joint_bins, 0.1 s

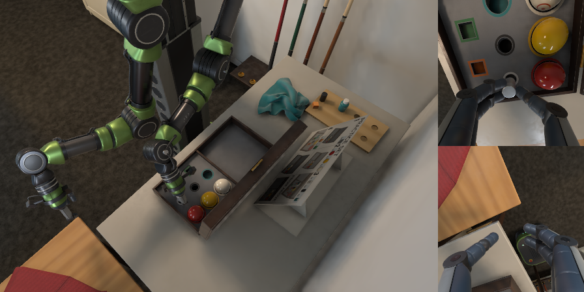R joints 101 9 102 41 -101 110, 62 -671 132, 0 0 -100, -94 34 0, 42, tips 0 -30 145, 12 29 146, -12 29 146. L joints -77 39 47 -37 -69 -110, 287 -389 81, 0 0 -100, 97 -25 0, 13, tips 0 15 145, 12 -15 146, -12 -16 146. Torso joints 690. Base. Camera 683 -572 1120, -35 36 -86, 74 67 -3

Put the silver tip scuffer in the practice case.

128 128 128 128 128 128 85 128 128 128 128 128 128 128 128 128 129 127 128 129 129 128 0 128 128 128 128 128 128 128 128 128 128 128 128 128
